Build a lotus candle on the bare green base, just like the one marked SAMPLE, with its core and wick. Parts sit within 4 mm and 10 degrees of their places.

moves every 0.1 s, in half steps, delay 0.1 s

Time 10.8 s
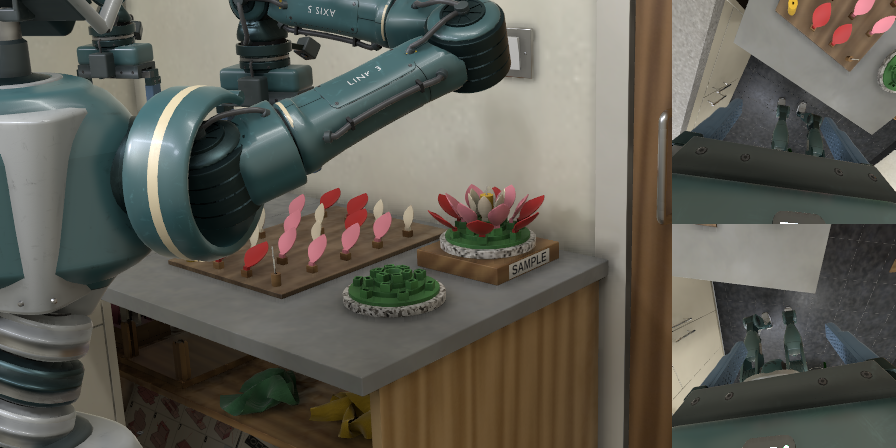C516 R476582602501600500590499456110e534540556 L413580676501600500590499457110e343537650

hold
B501501497
B503505491
B506510482
B510515472
B513519463
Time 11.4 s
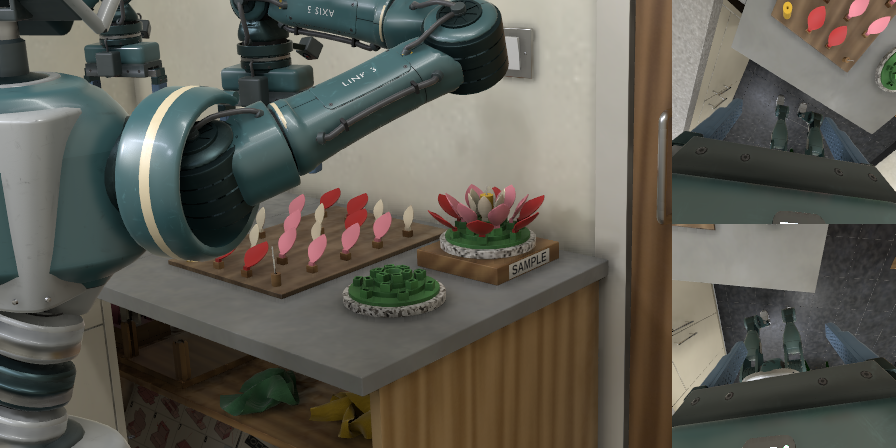C516 R477582602501600500588500452110e532540554 L418580679501600501588500453110e347537657

B516523455
B518527449
B521530443
B522532439
B524533435
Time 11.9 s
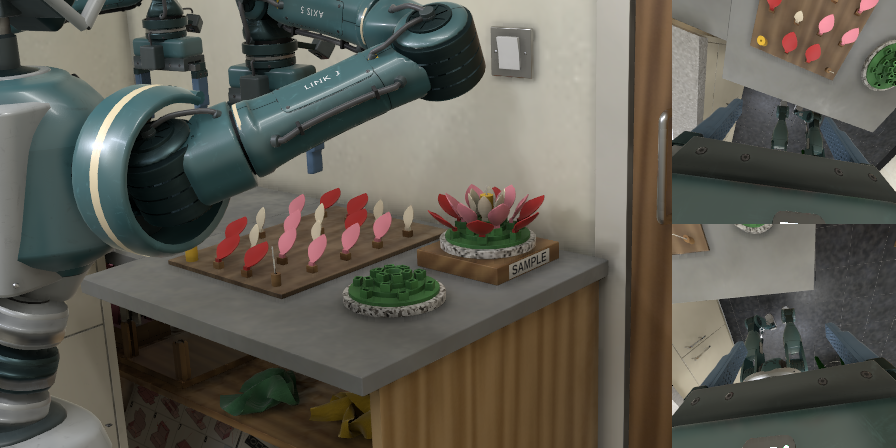C516 R478582604501600500576500435110e523540545 L436580691501600500577500436110e362537684

B525534433
B525535431
B525535432
B524534434
B523532437
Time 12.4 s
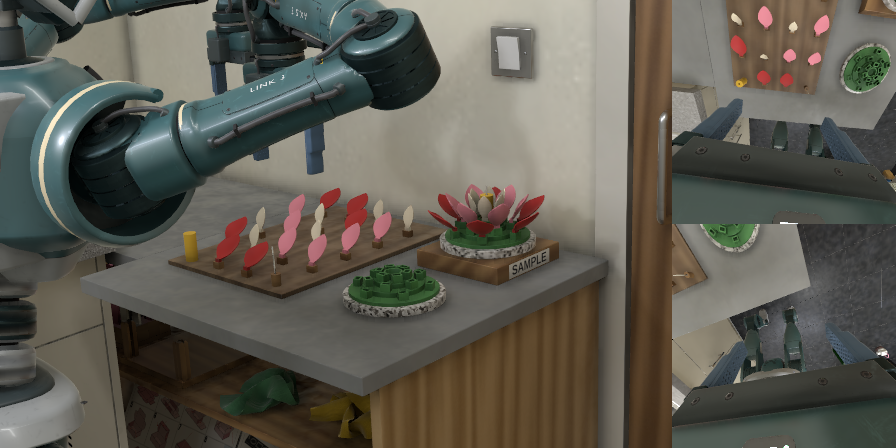C516 R481582605501600500557500418110e509540537 L463580700501600500558500419110e390537712

B521530441
B519528447
B516524453
B514520460
B511516469
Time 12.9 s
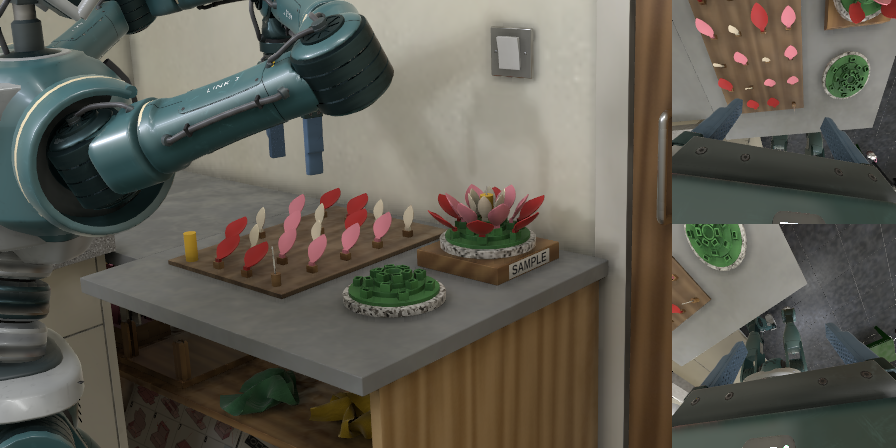C516 R484582605500600500540499408110e498540533 L484580702501600500541500409110e414537728

B508512478
B504507487
hold
hold
hold
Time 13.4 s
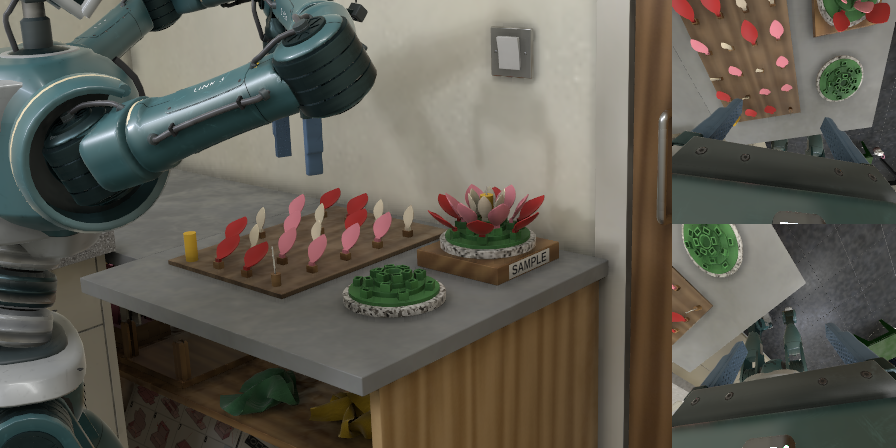C516 R484582605500600500536500407110e495540532 L489580702501600500537500407110e420537731

hold
L503506512501498497460
L507514525501494497460
L510528548502490495460
L517540567505486491462
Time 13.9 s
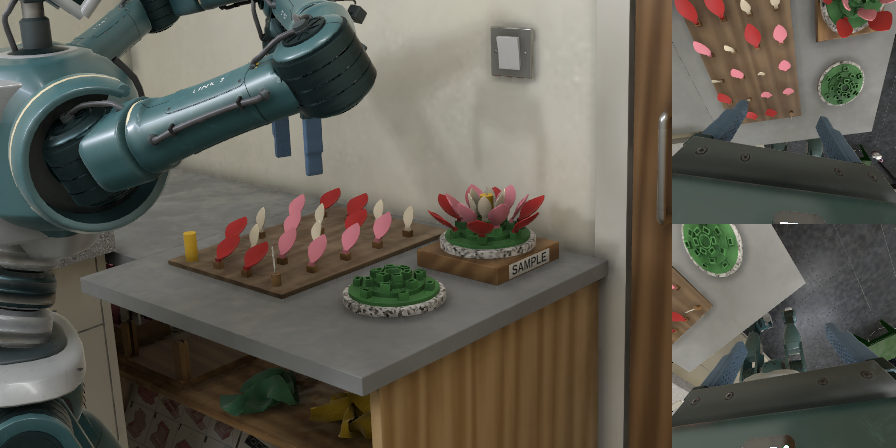C516 R484582605500600500536500407110e495540532 L490582706502600501540500408092e420538731

L521552585506484489500
L524558597506482489500
L524558603507482490500
L525558605507482490500
L525560605507482490500e501526506
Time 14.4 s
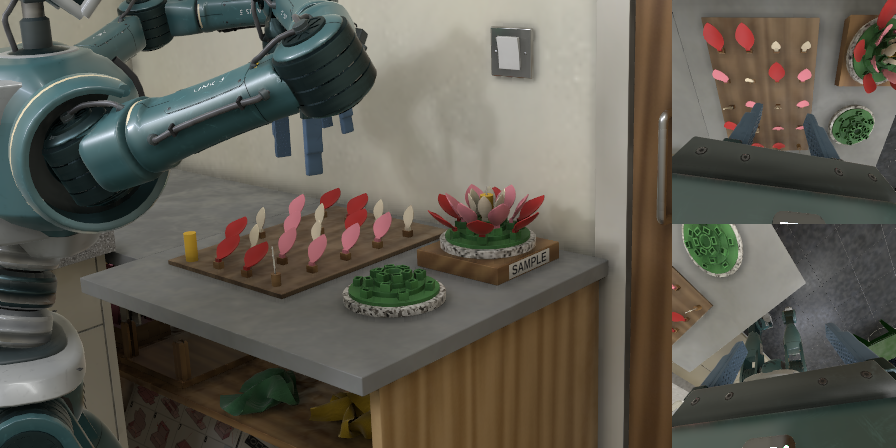C516 R484582605500600500536500407110e495540532 L497599734512599508556500417058e416548737

L524562603508484490500e502524504
L523562601508484490500
L523564599508482490500
L521560587508484490500
L518554569507488492500
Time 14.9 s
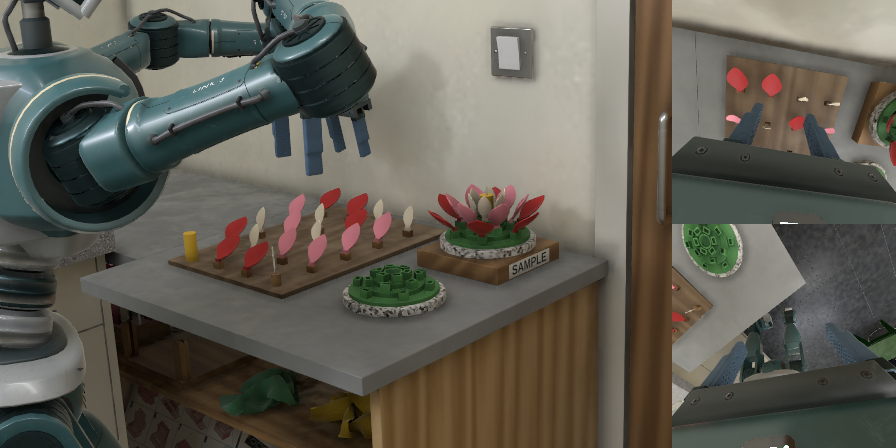C516 R484582605500600500536499407110e495540532 L502614759517597516567500426058e418554737

L513542543505492496500
L507528521
L503514507
hold
L502498499
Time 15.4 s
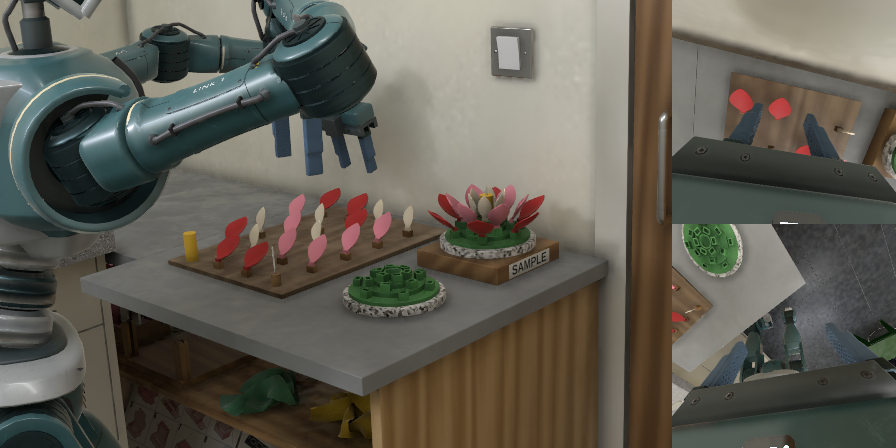C516 R484582605500600500536499407110e495540532 L504623767519596519571500429058e422560736

hold
L500504500
L494528496
L489554494502498499500
L489556496
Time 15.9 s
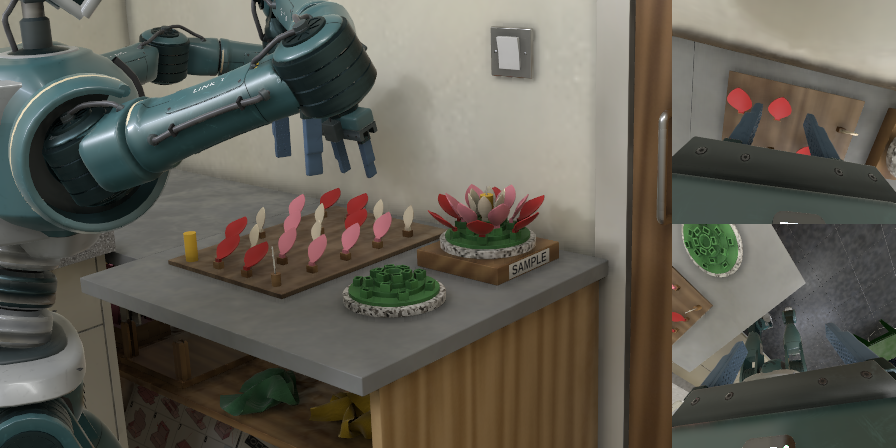C516 R484582605500600500536500407110e495540532 L503627767519596520571500429058e422561736

L497544497
L499542498
L502542499
L500534500
L500520500500500500481
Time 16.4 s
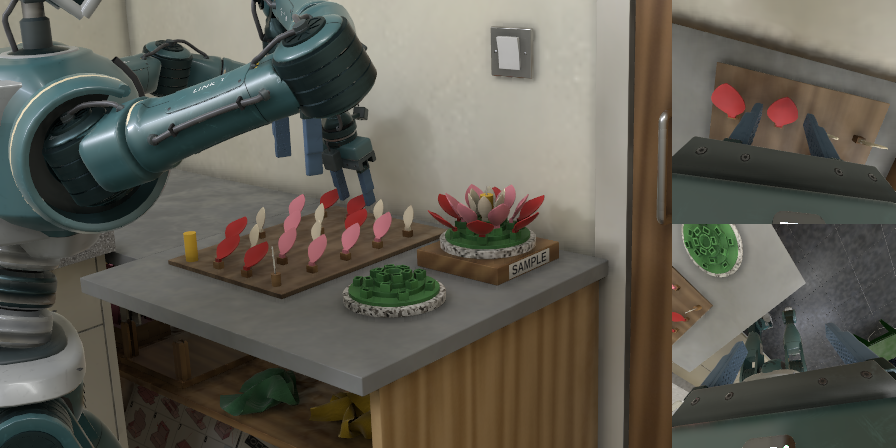C516 R484582605500600500536499407110e495540532 L503639766519596520571500430058e422567736

L498510501
L500502500
hold
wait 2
L500498500
L500484500
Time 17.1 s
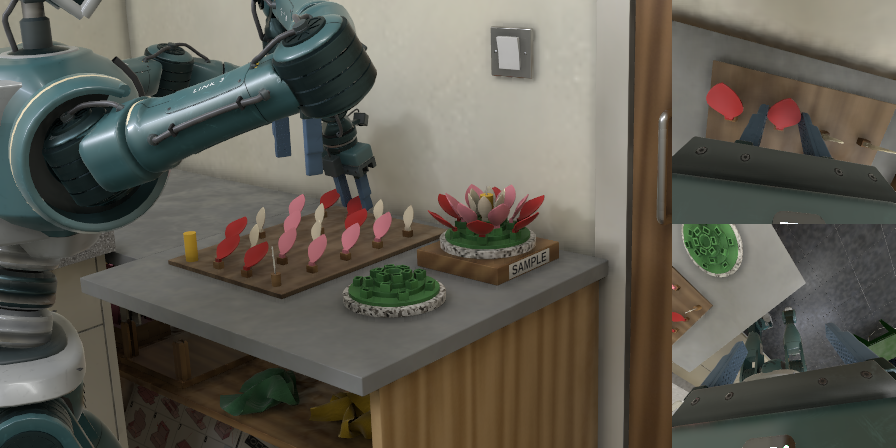C516 R484582605500600500536499407110e495540532 L503641766519596520571501430043e422568736

L501468497
L503446481499494498500
L505432456500486500500e495458502
L507436422500476500500e503450497
L510452395502466499500e515456489
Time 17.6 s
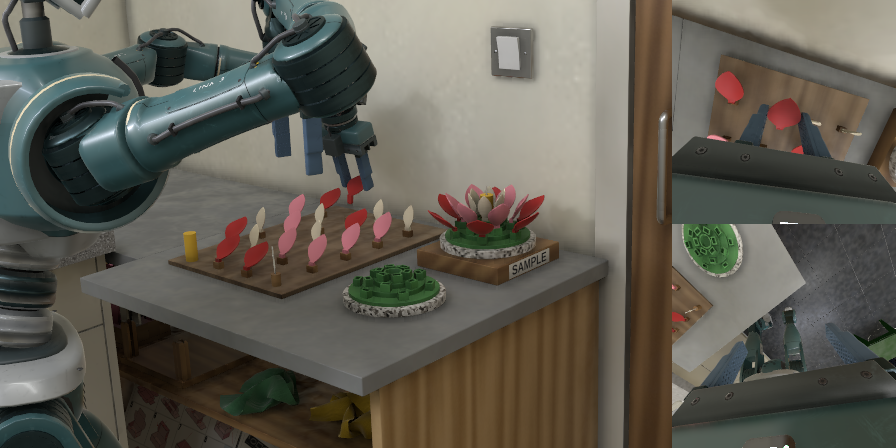C516 R484582605500600500536499407110e495540532 L504627757518596522578500437043e421559736

L512470381502460499500e529468481
L512482376502458499500e542476472
L513490372502456499500e552482464
L513494372502456499500
L513502372502456499500
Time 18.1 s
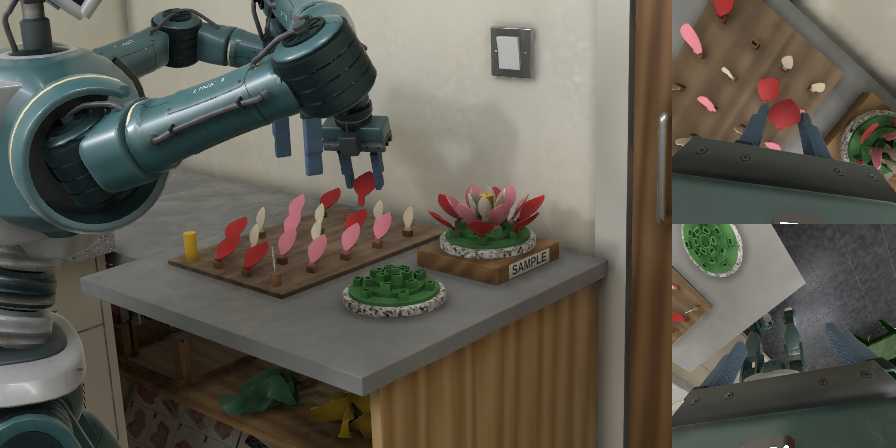C516 R484582605500600500536499407110e495540532 L507622722509595530596500472043e432553728

L513506372502456499500
L513510372503458501500
L512514376502458499500
L511526388502464499500
L508536406502472499500
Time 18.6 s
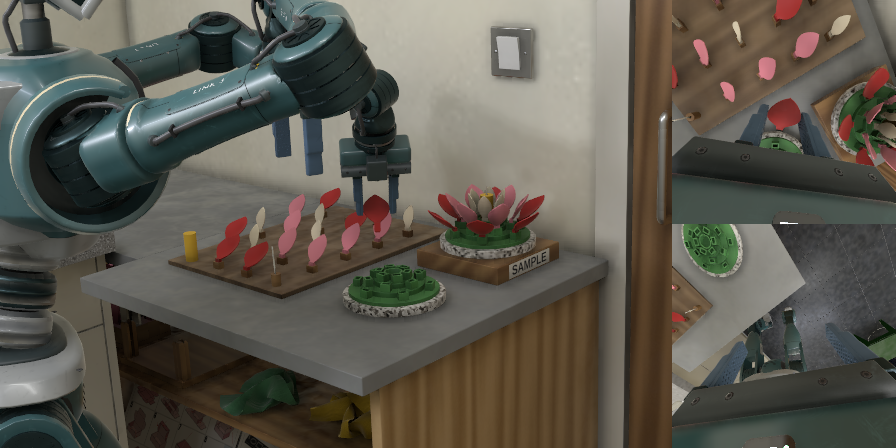C516 R484582605500600500536499407110e495540532 L510626689497594533599500511043e451555709

L506536440502482499500
L503530472500492500500
L500518491
hold
hold
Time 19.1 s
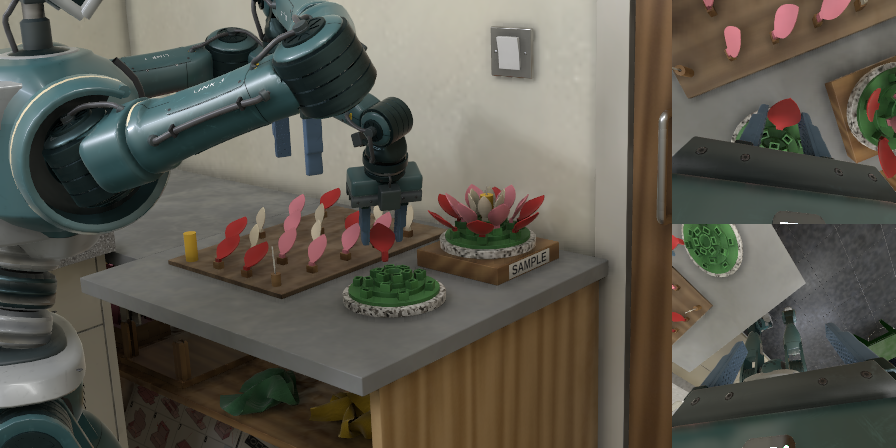C516 R484582605500600500536499407110e495540532 L511632680494594533598500519043e455559702

hold
L499508503498498496500
L496514502498496495500
L496512502498498496500
L498508501
L500512500
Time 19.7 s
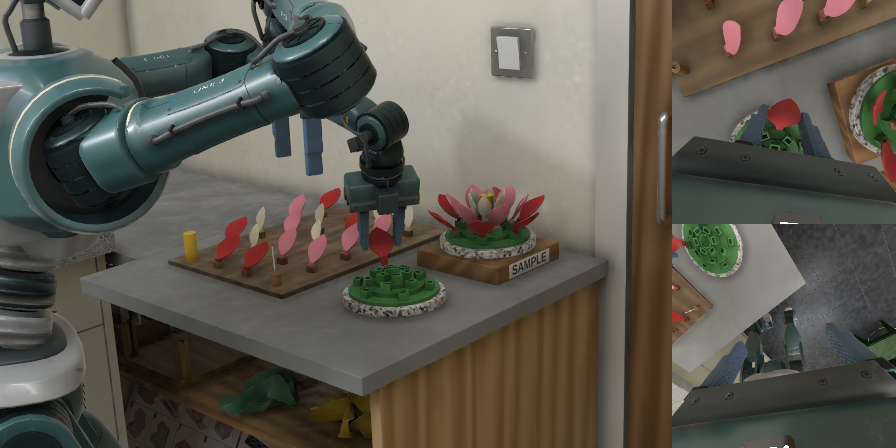C516 R484582605500600500536499407110e495540532 L511634680496595532598497521043e454560704

L500516500
L502516499
L502514499
L500508500
hold
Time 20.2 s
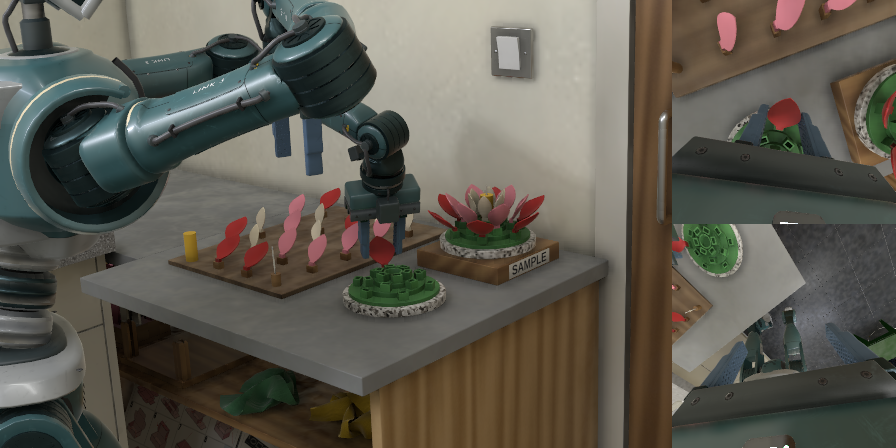C516 R484582605500600500536499407110e495540532 L511638680496595532598497521043e455562703

hold
L500500500500500500510
L500500500500500500507
hold
hold
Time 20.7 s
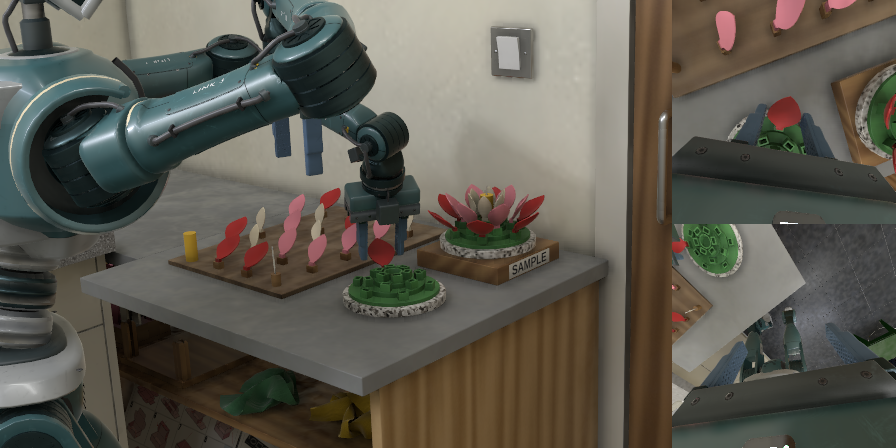C516 R484582605500600500536499407110e495540532 L511638680496595532598497521050e455562703

L500492500
L500480500
L497466512500502500500
L491458535500508500500
L486458566498518501500
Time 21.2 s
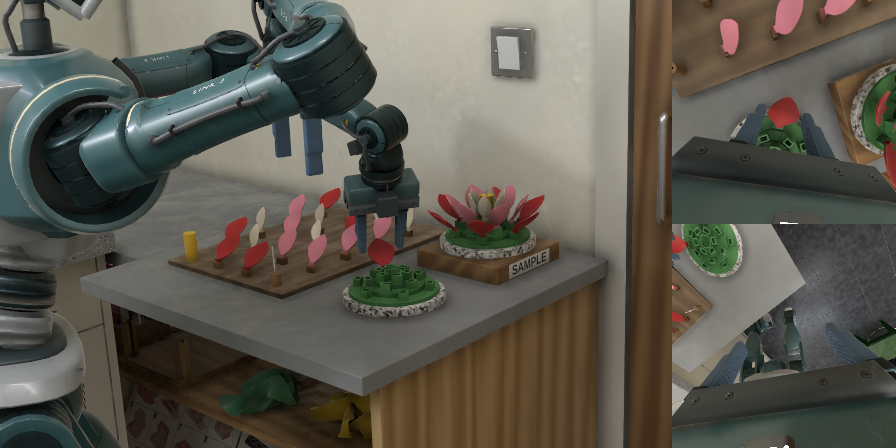C516 R484582605500600500536500407110e495540532 L510633682497595532598497519050e452558707

L480466597498526501500
L475478616498532501500e434476578
L473486622498536501500e428480574
L475492621498538501508
L473496622499536503500
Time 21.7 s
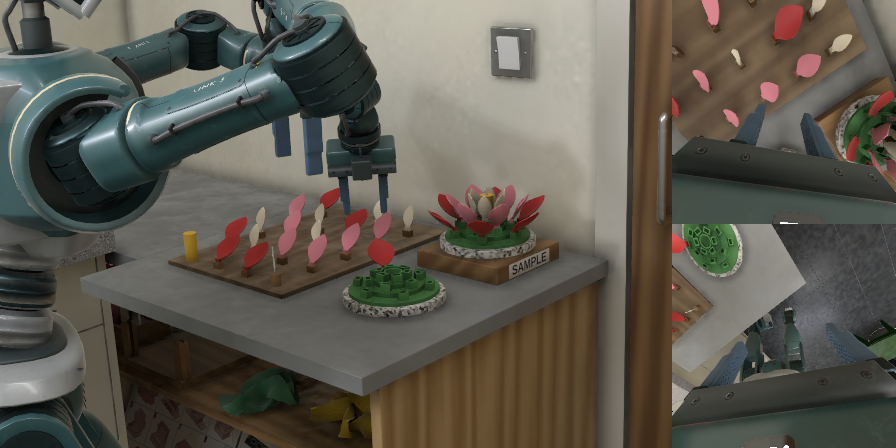C516 R484582605500600500536500407110e495540532 L504626710505595530600497491050e434553727

L473498622499536503500
L473500622498538501500
L474502623498538501500
L473502622499536503500
L475504621499536503500
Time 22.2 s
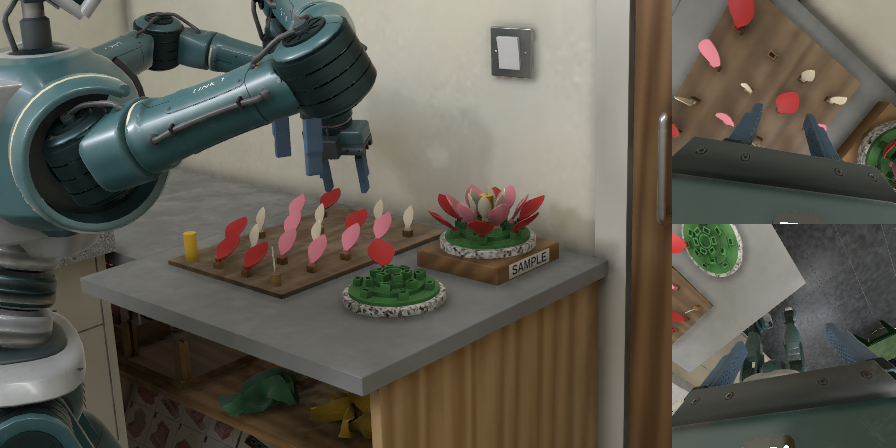C516 R484582605500600500536500407110e495540532 L498625741513596526592498460058e418555737

L475506621498538501500
L475510614500534500500
L478512602501530502500
L482516578501522502500
L491518548e508508499
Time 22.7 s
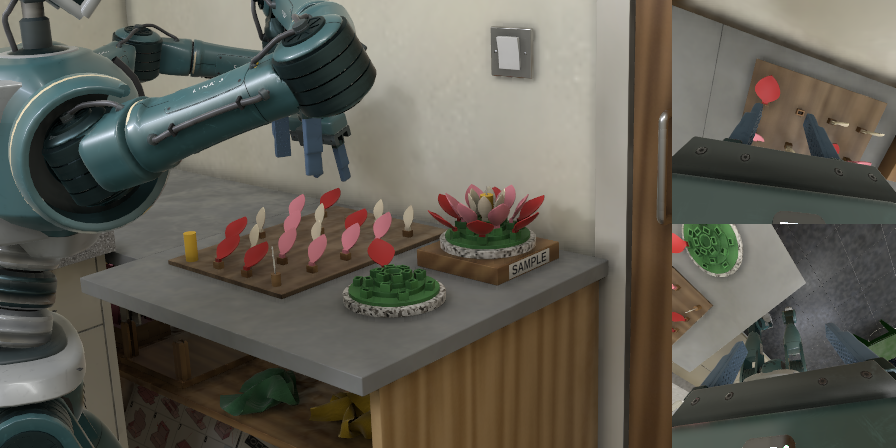C516 R484582605500600500536500407110e495540532 L490628775519596520573499432058e409562741

L495514524502504499500
hold
hold
hold
L500516500
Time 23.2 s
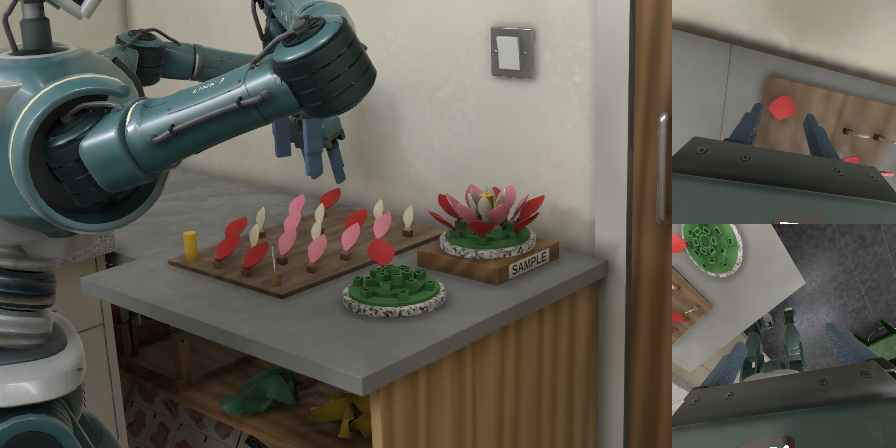C516 R484582605500600500536499407110e495540532 L489630779520596520571500430058e410562741

L501534502499498503500
L501544502
L501544502
L498534501
L499522498502500499481
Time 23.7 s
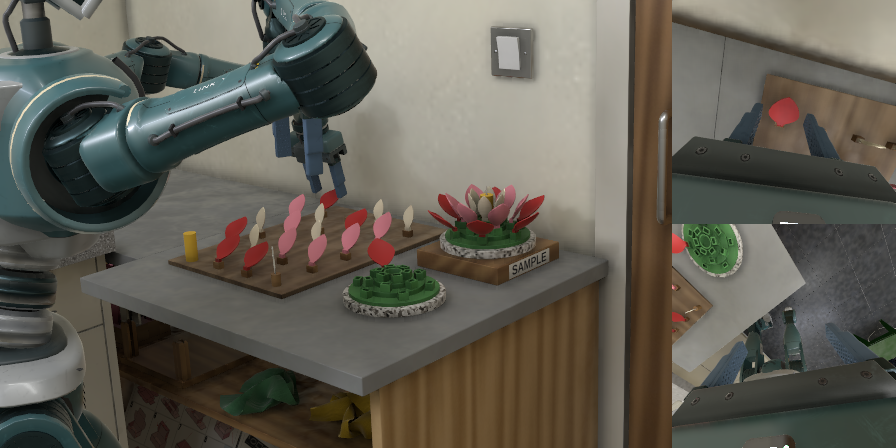C516 R484582605500600500536499407110e495540532 L489639780519596519572500430058e412566740

hold
L500504500
hold
hold
hold
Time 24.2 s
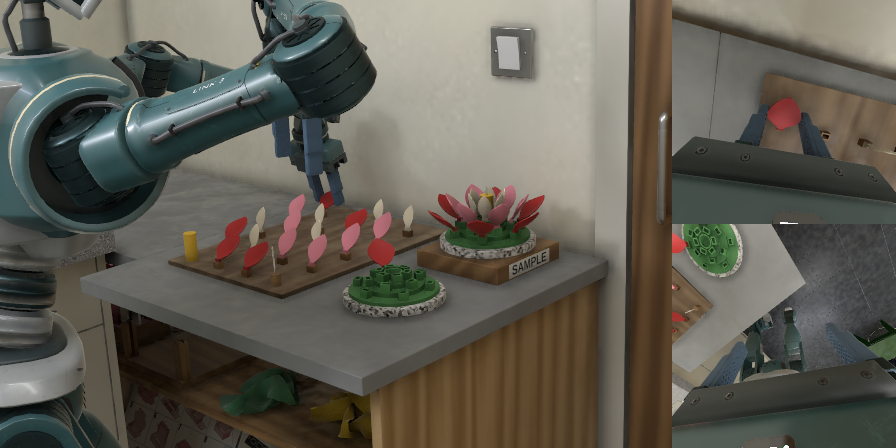C516 R484582605500600500536499407110e495540532 L489642780519596520572500430043e413567740

L500498500
L500486500
L501468497
L500446476
L499434450500502500500
L503438418
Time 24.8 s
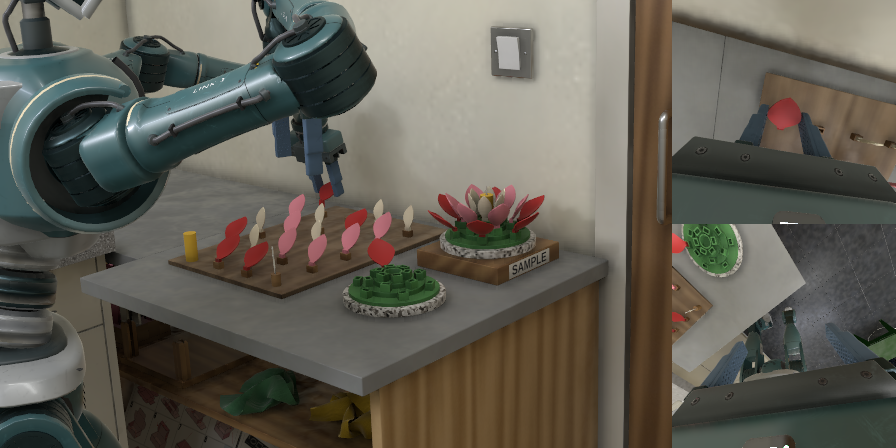C516 R484582605500600500536499407110e495540532 L489633776519596520572500430043e408562741

L506452390500502500500
L512466376499502498500e493470499
L517476372499502498500
L525484370500504500500
L532490372502504499500
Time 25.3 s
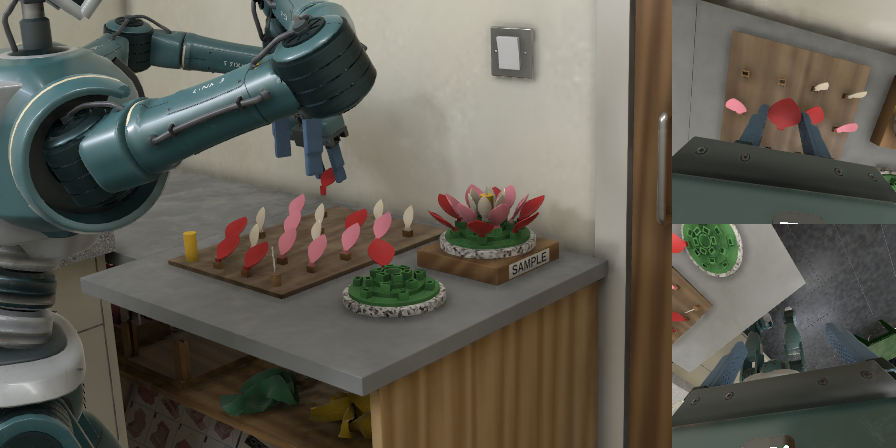C516 R484582605500600500536499407110e495540532 L492622745521596520570500429043e409555741

L538494374
L540498375499502498500e569486469
L546500377499504498500e576484459
L551502379501504497500
L556506381501502497500
